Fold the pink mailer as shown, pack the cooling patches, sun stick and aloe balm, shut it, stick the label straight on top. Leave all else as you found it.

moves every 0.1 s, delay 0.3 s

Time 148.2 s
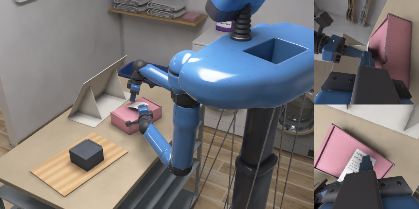C532 R463767692478597513503487599000e545724647 L478766676487509599508599492000e524759548

R500506500
L500500500500500500514
hold
L500499500500500500515
L500499499
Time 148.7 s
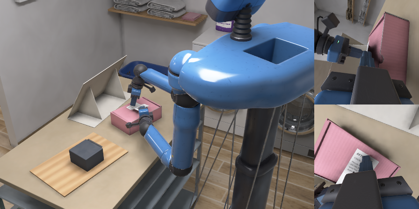C532 R464772692477597513503487599000e547725646 L478768676486510599508599492000e524759548

L500499497
L501498489
L502496480500500500505
L503494470
R500502500 L504491464500500500510
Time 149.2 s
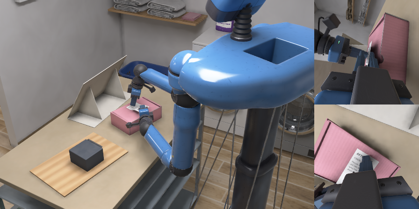C532 R464772692477597513503487599000e546725646 L478767675487510599508599491015e524759547

R502497498499499499500 L505487462
R505492494498499498500 L505484466
R514493486498500497500 L503488480
R521499479498500497500 L501495493
R517508484498500496500
